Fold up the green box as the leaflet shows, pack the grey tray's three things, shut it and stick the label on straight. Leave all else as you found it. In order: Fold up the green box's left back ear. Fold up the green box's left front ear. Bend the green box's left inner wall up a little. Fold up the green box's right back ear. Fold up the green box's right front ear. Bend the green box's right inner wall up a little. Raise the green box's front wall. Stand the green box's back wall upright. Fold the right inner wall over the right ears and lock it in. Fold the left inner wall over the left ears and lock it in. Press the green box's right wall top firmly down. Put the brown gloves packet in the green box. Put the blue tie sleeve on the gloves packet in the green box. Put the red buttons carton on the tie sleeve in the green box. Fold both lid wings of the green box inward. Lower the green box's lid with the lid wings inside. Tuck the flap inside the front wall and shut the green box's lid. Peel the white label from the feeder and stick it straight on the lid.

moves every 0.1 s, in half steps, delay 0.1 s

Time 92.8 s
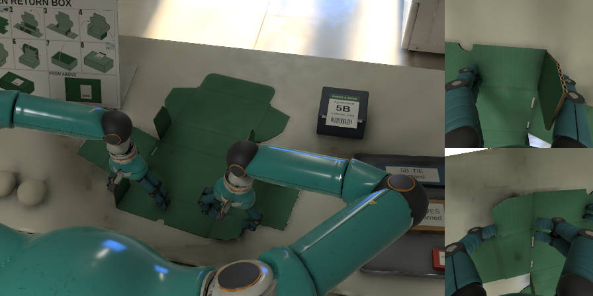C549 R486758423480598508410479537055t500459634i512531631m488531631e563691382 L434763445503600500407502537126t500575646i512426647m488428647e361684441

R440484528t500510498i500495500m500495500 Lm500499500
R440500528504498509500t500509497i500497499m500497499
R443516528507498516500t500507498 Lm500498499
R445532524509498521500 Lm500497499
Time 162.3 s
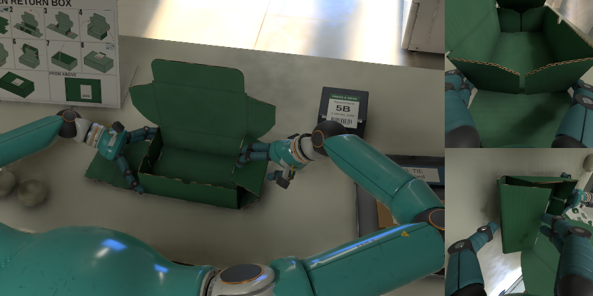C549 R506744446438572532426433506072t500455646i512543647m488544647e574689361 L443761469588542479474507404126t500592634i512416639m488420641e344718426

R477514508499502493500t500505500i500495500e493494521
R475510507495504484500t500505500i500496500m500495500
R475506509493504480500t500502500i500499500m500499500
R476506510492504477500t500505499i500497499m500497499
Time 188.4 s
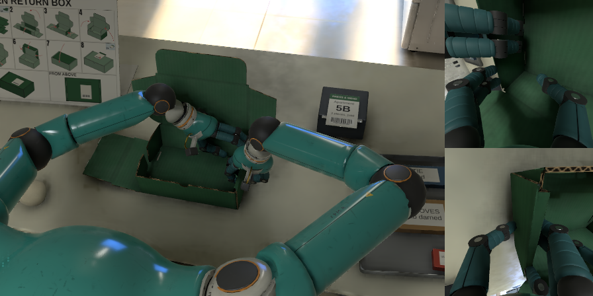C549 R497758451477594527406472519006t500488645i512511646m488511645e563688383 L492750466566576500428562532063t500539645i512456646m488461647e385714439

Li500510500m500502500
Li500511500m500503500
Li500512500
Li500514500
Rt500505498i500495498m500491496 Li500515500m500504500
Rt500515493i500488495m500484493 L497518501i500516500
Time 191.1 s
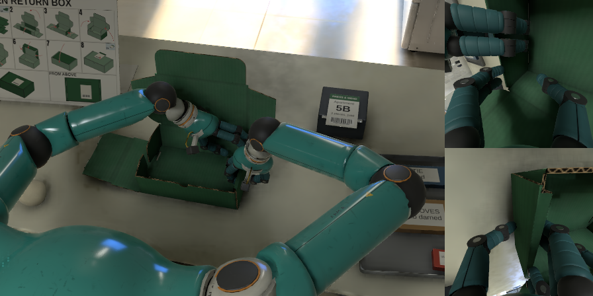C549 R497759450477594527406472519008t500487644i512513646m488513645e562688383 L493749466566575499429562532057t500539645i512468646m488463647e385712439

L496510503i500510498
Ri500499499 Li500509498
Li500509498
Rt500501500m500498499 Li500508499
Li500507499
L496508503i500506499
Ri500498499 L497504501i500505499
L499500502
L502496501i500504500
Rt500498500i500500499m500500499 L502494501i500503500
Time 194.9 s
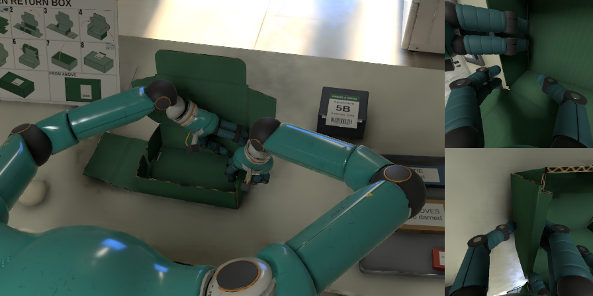C549 R498759451477594527406472520008t500488644i512512646m488513645e563688383 L493748466565576500428561532059t500539645i512463646m488463647e386711440

Ri500499500m500502501 L500512500
Rt500499500i500500499 L497518501
L495518502
Ri500499500 L494522503
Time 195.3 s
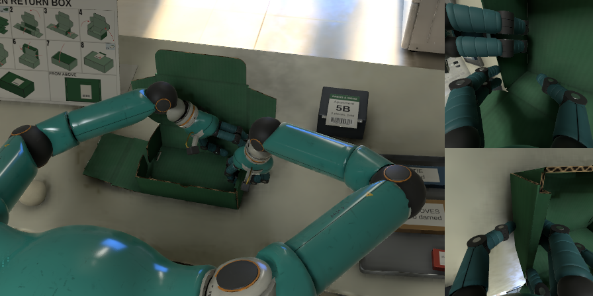C549 R497759451477594527406471519011t500486645i512514647m488515646e563688383 L493749466565576500428562532060t500539645i512461646m488463647e385712439

Rt500499501i500499500 L495524502
L495524502i500507501
L496522500i500509501
Li500512501m500504500
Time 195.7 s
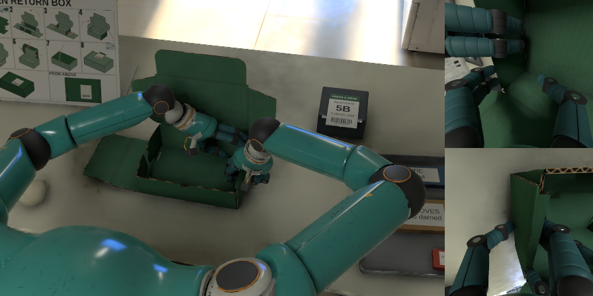C549 R497759450477594527406472519013t500485645i512515647m488516647e563688383 L492751466566575500429563532065t500539645i512455646m488459647e384714439

Li500514501m500505500
Li500516500m500506500
Li500517500
Li500518500m500506500
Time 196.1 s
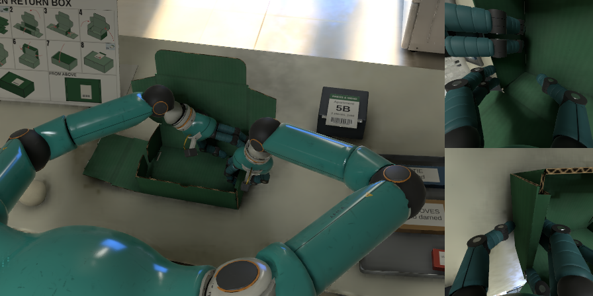C549 R497759450477594527406472519013t500485646i512515647m488516647e563688383 L492751466567575499429563532065t500539645i512455646m488459647e384714439

Li500519500m500506500
Rt500498500i500501500 Li500520499m500506499
Li500520499m500506499
Li500521499
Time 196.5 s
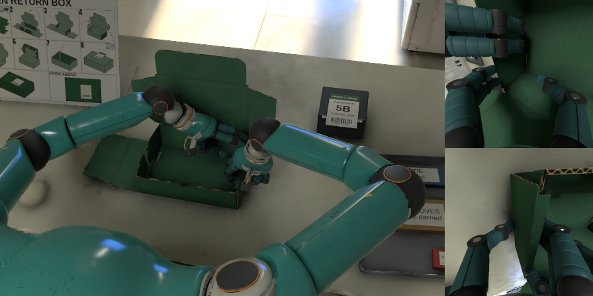C549 R497759450477594527406472520014t500485646i512515647m488516647e563688383 L492751466567574499430564532063t500539645i512457647m488461647e384714439

Li500521499m500505500
Rt500505500i500495500 L496520500i500522498m500505500
Ri500494500 L497508501i500522498
Rt500505500i500499500 L497494501i500523498
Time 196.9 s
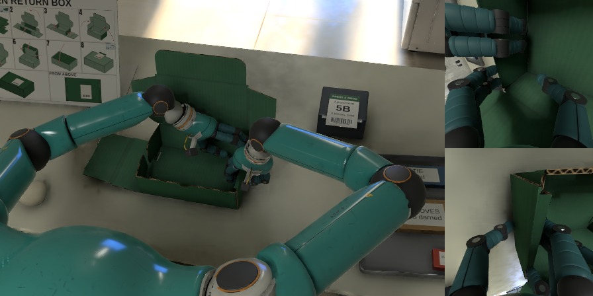C549 R497759450477594527406472519013t500485646i512515647m488516647e563688383 L493750466567574499429564532060t500539645i512459647m488464646e384714439

Rt500501500i500497499m500499500 L500482500
Rt500503498i500495498m500496499 L495472502502500505500t500503500i500514498m500494500
Rt500506497i500492497m500493498 L468452500503500511500t500510500i500499500m500486500
Rt500508496i500491496m500493497 L436436499505498516500t500501500i500494500m500496500
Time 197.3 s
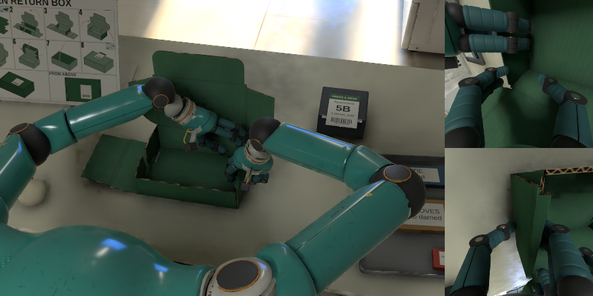C549 R497759451477594527406472520009t500488645i512513647m488515647e563688383 L491745466564577500427561531052t500540645i512477645m488464646e385711440

Ri500494498m500495498 L418434500506496517500t500506500i500479501m500492500
Ri500494498 L409444499504498514500t500512500i500473501m500487500e433452506
L399456500t500518500i500469500m500478500
L389470502t500526500i500469500m500474500
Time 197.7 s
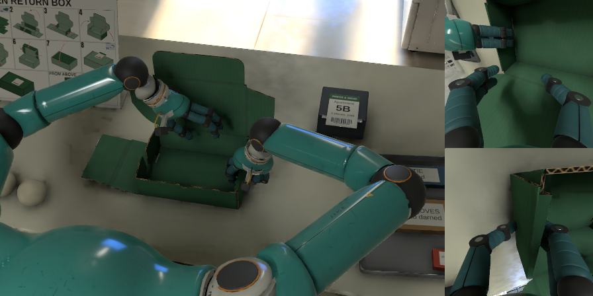C549 R498759451477594527406472520006t500489644i512512646m488513646e563688383 L473731466555583504420551532081t500551646i512454647m488451647e373701442

L384476502t500519500i500477499m500480500
L389478502498500499500t500512500m500488499
L409486502492496498500t500507499i500495499m500495499
L433496501486492497500t500503500m500498500
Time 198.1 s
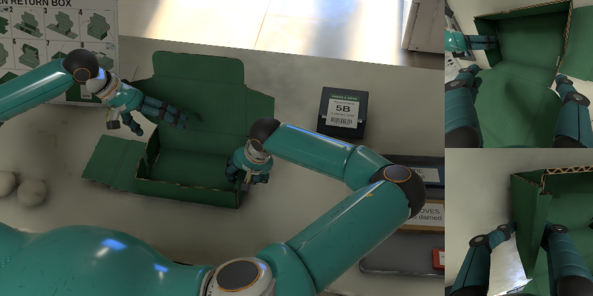C549 R497759451477594527406472519006t500489644i512511646m488513646e563688383 L448726466556583504421552531126t500573646i512427647m488428647e351697436

L444504505475484495500
L447510509464476496500e465496480
L448520510450466495500e471502482
L452526512438458492500e479512484
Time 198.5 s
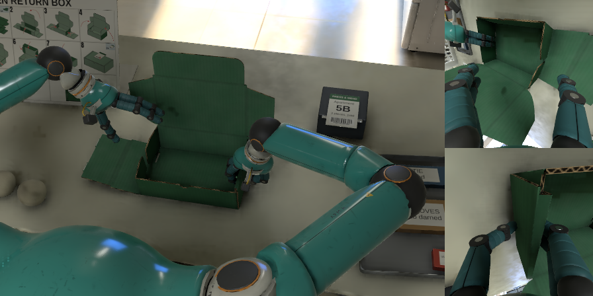C549 R498759451477594527406472520006t500489644i512511646m488513646e563688383 L435727467559580494420560506126t500575646i512426646m488426647e340696431

L455532514430452490500
L460536514427450491500
L464536512430452493500
L469534510436454491500
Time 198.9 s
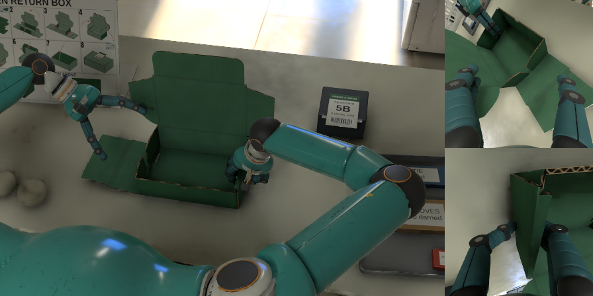C549 R498759451477594527406472520006t500489644i512511646m488513646e563688383 L426734469570567477433552447126t500575646i512426646m488426647e336700427

L472532509438456492500
L470532508436458491500
L470532508436456491500e484520480
L473532508442460493500e482516479
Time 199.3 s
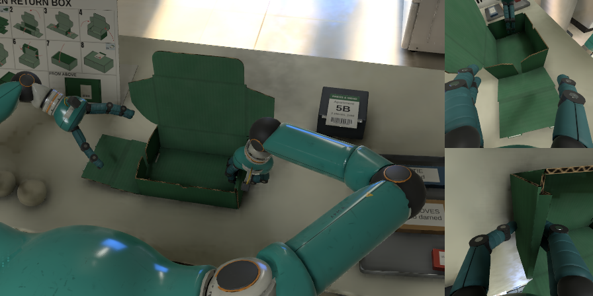C549 R498759451477594527406472519006t500489644i512511646m488513646e563688383 L420741471583550474461519410126t500575646i512426646m488426647e333706423

L484518505466476495500
L495506502489492499500
hold
hold
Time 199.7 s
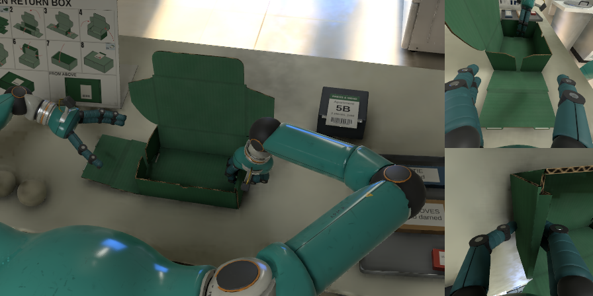C549 R498759451477594527406472520006t500489644i512511646m488513646e563688383 L417744472588542478475500403126t500575646i512426646m488426647e331709420

hold
hold
L501500498
hold
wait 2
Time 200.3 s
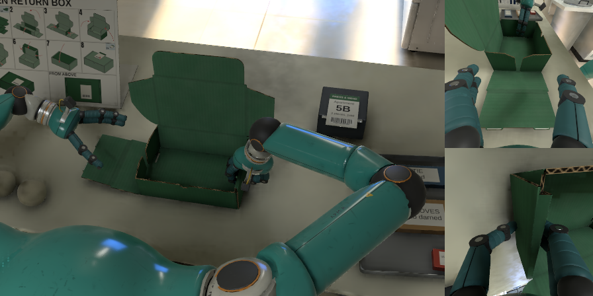C549 R498759451477594527406472520006t500489644i512511646m488513646e563688383 L417744472588542477475500403126t500575646i512426646m488426647e330709420

Lt500501499i500498500m500499500
Lt500509495i500491496m500491496
Lt500518487i500481489m500481489
Lt500524482i500476484m500476484
Lt500520484i500479485m500479485
Lt500511490
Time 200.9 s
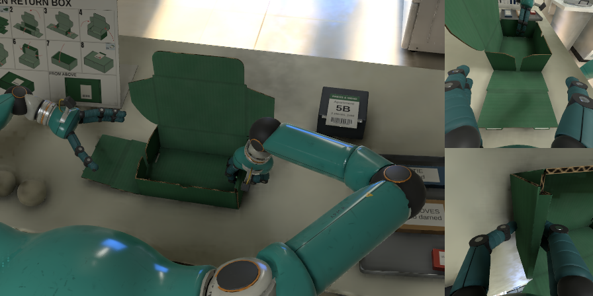C549 R498759451477594527406472520006t500489644i512511646m488513646e563688383 L417744472588542477475500403126t500591636i512411638m488410638e330709420

Lm500494495
hold
Lt500501499
L512508495
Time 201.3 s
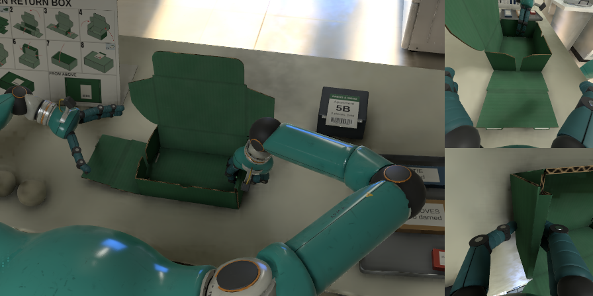C549 R498759451477594527406472520006t500489644i512511646m488513646e563688383 L417744472588542477475500403126t500601626i512400630m488398629e330709420

L536522488500498500500
L553532484500496500500
L557536484500496500500
L554534485
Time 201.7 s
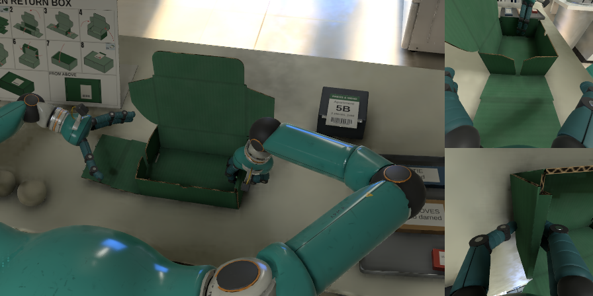C549 R498759451477594527406472520006t500489644i512511646m488513646e563688383 L425749470588542479477500403126t500602626i512400630m488398628e332712420

L552528486500498500500
L548522488
L545514489500498500500e517508510
L543508490
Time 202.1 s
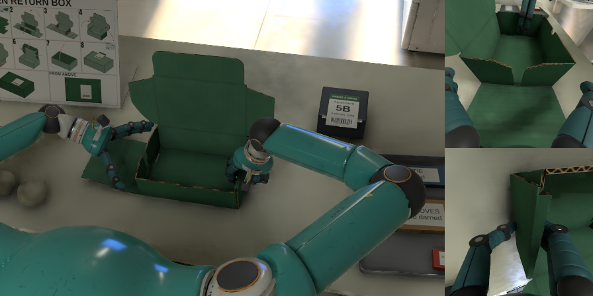C549 R498759451477594527406472520006t500489644i512511646m488513646e563688383 L437755467588542480478500402126t500602626i512400630m488398628e337717421

L540506490
L540506490
L541506489
L534504489
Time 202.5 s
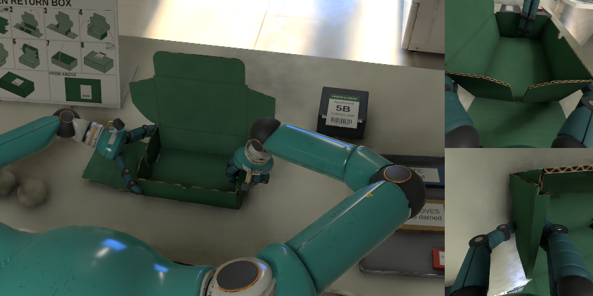C549 R498759450478594526406472520006t500488645i512511646m488512646e563688383 L445756465589542481479500402126t500602626i512398629m488398628e341719424

Ri500496499 L520504488
Ri500497499m500499500
hold
hold
Lt500492508i500501501m500510506
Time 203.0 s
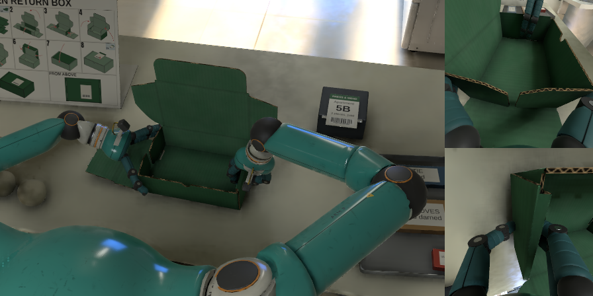C549 R499759450478594526406472520006t500487645i512510646m488511645e563688382 L448756465589542483481500402126t500602626i512397628m488398628e342720424

Lt500488511m500513509
L508504491t500499500m500513508
R492500502 Lt500499500i500506505m500501501
Li500507506m500501501
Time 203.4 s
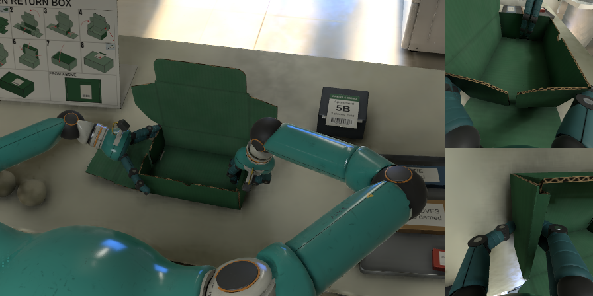C549 R499759450478594526406472520006t500487645i512510646m488511645e563688382 L448756465589542483481500402126t500599629i512396627m488403632e342720424

hold
L508504491
hold
L508506491
Li500507506
hold
L508506493i500508506
hold
L508506491
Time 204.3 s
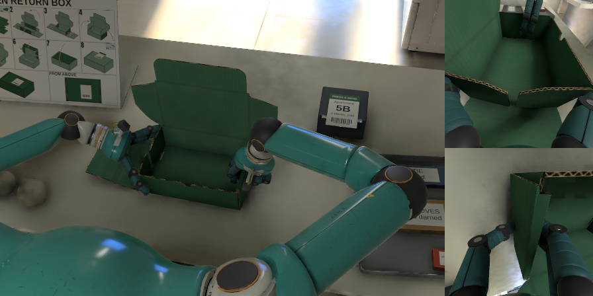C549 R499759450478594526406472520006t500487645i512510646m488511645e563688382 L448757465589542483481501402126t500599628i512396627m488401631e342720424

L508506491i500505504
Rt500510497 Lm500502502
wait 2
Rt500510496 L505506491
L499506493
Rm500500501 L497504494
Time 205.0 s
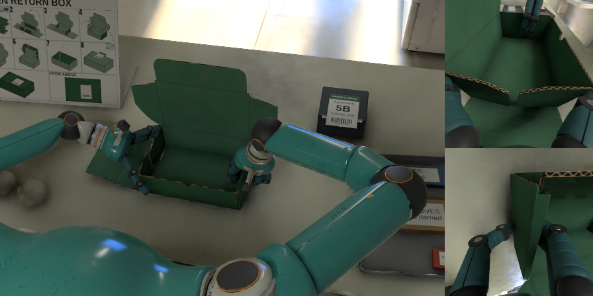C549 R499759450478594526406472520006t500487645i512510646m488511645e563688382 L448757465589542483481501402126t500599628i512398629m488402632e342720424

Rm500500501 L496504495
Rm500499500
hold
hold
R494500503497498489500t500510496m500498499
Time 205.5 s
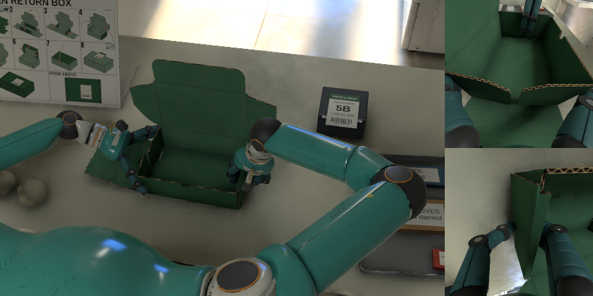C549 R498759450478594527406472520006t500488645i512510646m488511646e563688382 L446757465589542482480501402126t500598629i512399629m488402632e342720424

R491502504494498478500
R491502504493500475500i500495498
R491502504493500475500
R491502504493498475500
